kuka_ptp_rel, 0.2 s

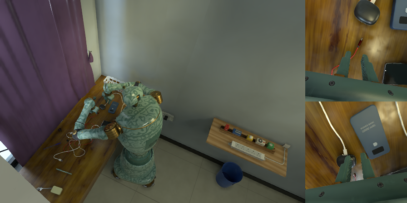R joints 73 16 -67 94 109 -125 9, 492 -31 335, -2 8 -100, -97 -24 0, 22. L joints 65 37 -61 108 101 -108 25, 491 125 319, 7 -23 -97, -94 -33 1, 24. Torso joints 247. Base. Camera -570 743 2120, 35 -50 -80, -71 -69 12

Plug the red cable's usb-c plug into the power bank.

; hold
